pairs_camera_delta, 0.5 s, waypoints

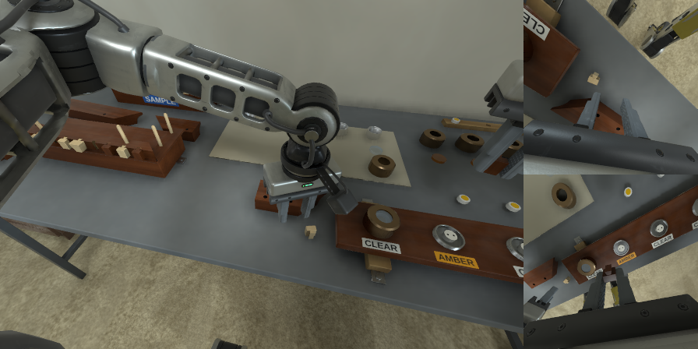R 320 -13 303, 0 69 72, 89 33 -32, 19. L 61 73 422, 0 69 72, -97 18 -17, 35. Base. Head 12 46. Camera 1227, 0 -69 -72

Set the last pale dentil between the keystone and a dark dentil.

R: grip=-19 | L: position x=+41 y=+17 z=-2 rotation rx=+0.0 ry=+8.2 rz=+8.0 | base forward=+0 left=+0 turn_left=+0.0
